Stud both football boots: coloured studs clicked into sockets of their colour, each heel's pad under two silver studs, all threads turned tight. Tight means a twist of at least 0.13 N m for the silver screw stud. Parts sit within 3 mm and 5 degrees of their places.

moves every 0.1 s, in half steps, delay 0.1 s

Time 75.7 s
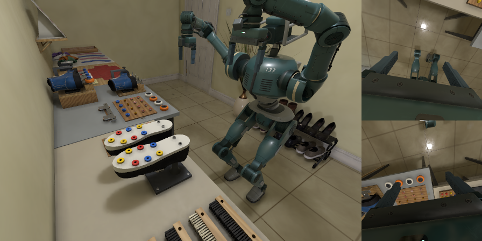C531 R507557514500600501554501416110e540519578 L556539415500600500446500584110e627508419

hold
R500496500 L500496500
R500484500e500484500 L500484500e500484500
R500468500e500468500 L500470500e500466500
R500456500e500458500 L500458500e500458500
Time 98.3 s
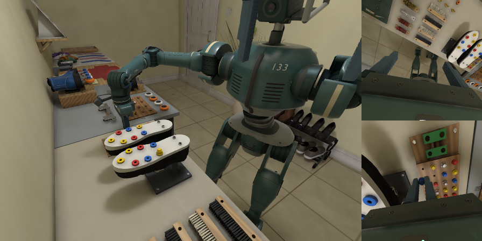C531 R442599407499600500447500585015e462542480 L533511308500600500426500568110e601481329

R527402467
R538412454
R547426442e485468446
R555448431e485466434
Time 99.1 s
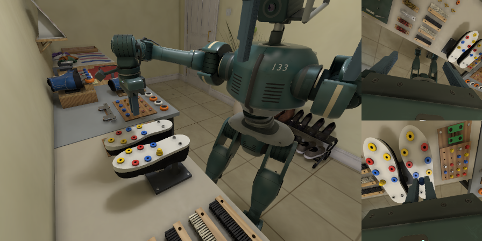C531 R461573384500600500447499585015e457532458 L533511308500600500426500568110e601481330

R555534431
R545536443
R533532460
R521524474
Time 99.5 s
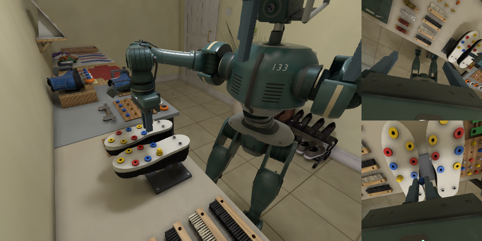C531 R474581368500600501447499584015e457533440 L533511308500600500426500568110e601481330

R510514487
R504508495
hold
hold
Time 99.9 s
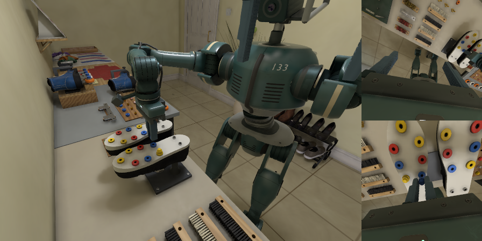C531 R477583365500600500447500585015e457534438 L533511308500600500426500568110e601481330

hold
R498512501
R500524503
R501526502
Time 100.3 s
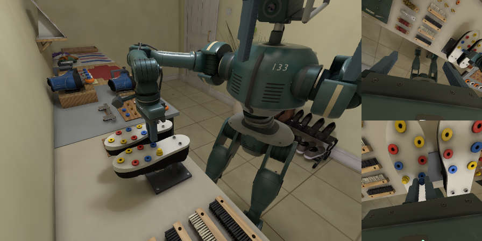C531 R476586366500600500446500584015e457535438 L533511308500600500426500568110e601481329

R500522500
R500524500e500504497
R500528500e500502500
R500530500e498508504
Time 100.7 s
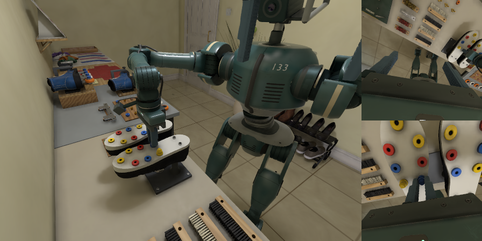C531 R476590365499600500447500584015e457536438 L533511308499600500426500568110e601481329

R500534500
R500524500
R500512503
R501502502
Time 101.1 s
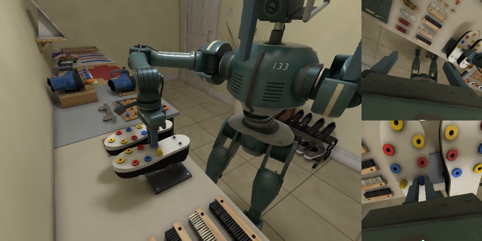C531 R476590365499600500446500584015e457536438 L533512308500600500426500568110e601480329

R500494500
hold
hold
R500492500500500500511
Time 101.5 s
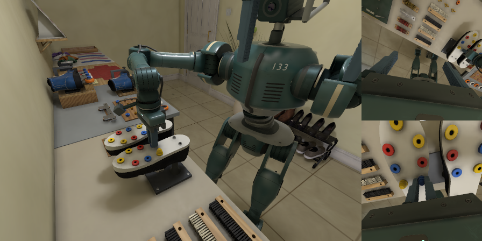C531 R476590365500600500446500584015e457536438 L533511308500600500426500568110e601481329

hold
R501496502
hold
R498498501
R498478501
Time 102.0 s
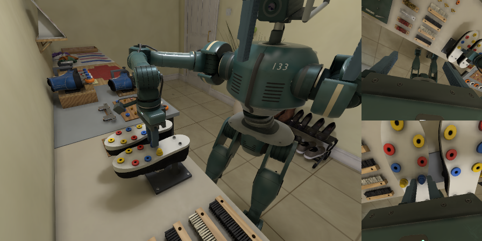C531 R477589365500600500446500584026e457536438 L533511308500600500426500568110e601480329

R498454507
R494446532
R487448560
R480454580
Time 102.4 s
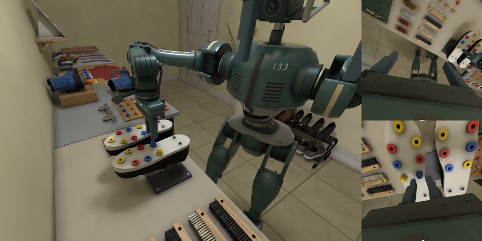C531 R475579370500600500447500585026e457532445 L533511308500600500426500568110e601480329

R479464589
R480474593
R480486596
R477502595
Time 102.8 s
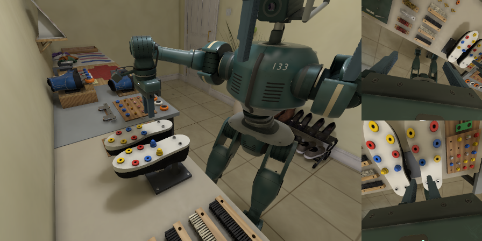C531 R471573387500600500447500585026e457532460 L533511308500600500426500568110e601480329

R477518593
R480538586
R481556577500500500500
R486572564
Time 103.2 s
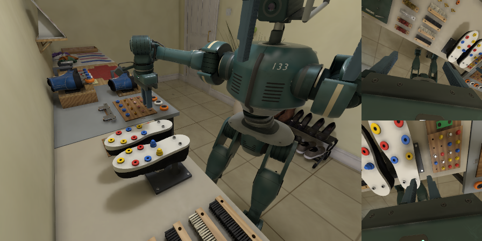C531 R466578410500600500447500585026e465539486 L533511308500600500426500568110e601481329

R489582551
R490590540
R493592528
R494592519
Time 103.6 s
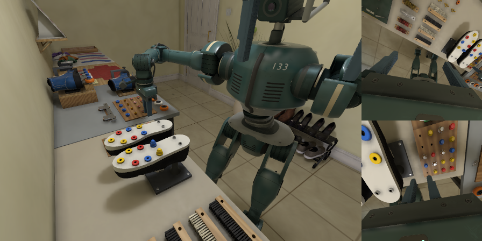C531 R463594420500600500447500584026e471543495 L533511308500600500426500568110e601480329

R497586512500502500500
R498570507
R498554501
R500536500
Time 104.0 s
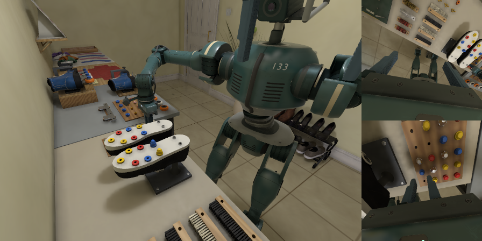C531 R462614423500600500447500585026e472545496 L533511308500600500426500568110e601480329

R500520500
R500508500
hold
R500500500
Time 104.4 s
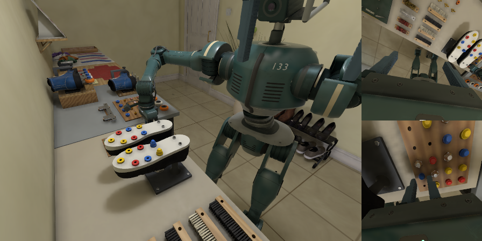C531 R462618423500600500447500585026e471545496 L533511308500600500426500568110e601480329

hold
R500502500
R500516500
R498530501
R498530501500498500500
R500522500
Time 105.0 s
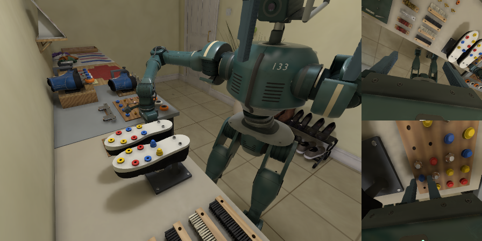C531 R462622423500600500447500585026e471546495 L533511308500600500426500568110e601480329

hold
R500502500
hold
hold
R500500500500500500474
